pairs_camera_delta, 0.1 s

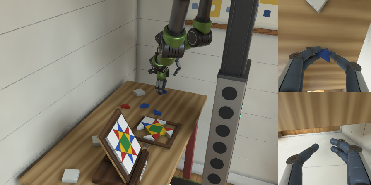R 205 -126 1954, -2 89 45, -93 -19 33, 29, tips 0 -24 146, 12 22 147, -12 23 147. L 135 -12 1827, 1 87 50, 45 -45 77, 20, tips 0 19 145, 12 -18 146, -12 -19 146. Base. Camera 846, 3 -89 -45

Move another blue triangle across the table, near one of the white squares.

R: position x=+0 y=+0 z=+0 thumb thumb_x=+0 thumb_y=+0 thumb_z=+0 index index_x=+0 index_y=+0 index_z=+0 middle middle_x=+0 middle_y=+0 middle_z=+0 | L: position x=+0 y=+1 z=+0 rotation rx=-0.2 ry=+0.3 rz=+0.3 grip=-14 thumb thumb_x=+0 thumb_y=-5 thumb_z=-1 index index_x=+0 index_y=+2 index_z=-1 middle middle_x=+0 middle_y=+6 middle_z=-2 | base forward=+0 left=+0 turn_left=+0.0
